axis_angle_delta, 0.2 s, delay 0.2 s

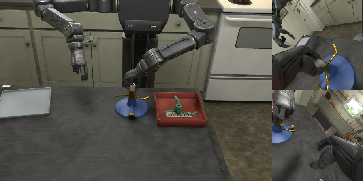R 485 -282 936, 0 0 -100, 95 31 0, 45, tips 12 10 105, 20 68 105, 5 69 106, -8 33 55, -18 32 50. L 485 -59 875, 0 1 -100, 40 91 1, 22, tips 14 -22 105, 20 -56 105, 5 -57 106, -8 -35 47, -18 -35 43. Base. Camera 1593 -94 1608, -83 4 -56, 2 100 4

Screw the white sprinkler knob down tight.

right position: 0.0 0.1 0.1; gripper: 4.6; thumb: 0.0 0.0 0.0; index: 0.0 0.0 0.0; middle: 0.0 0.0 0.0; ring: 0.0 0.0 0.0; little: 0.0 0.0 0.0
left position: 0.0 0.0 0.1; rotation: 0.00 0.00 1.00 41.3; gripper: 3.0; thumb: 0.0 0.4 0.0; index: 0.0 -0.5 0.0; middle: 0.0 -0.5 0.0; ring: 0.0 0.1 0.1; little: 0.0 0.0 0.0
base: 0.0 0.0 0.0
